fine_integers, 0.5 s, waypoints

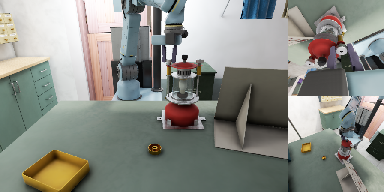R 485 240 260, 1 0 -100, -34 -94 -1, 26. Base. Camera 1184 180 405, -92 -7 -39, -6 100 -3
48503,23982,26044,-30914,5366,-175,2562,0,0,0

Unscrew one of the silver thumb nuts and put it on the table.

47011,23801,26153,-29593,-10538,-170,1644,3,7,0
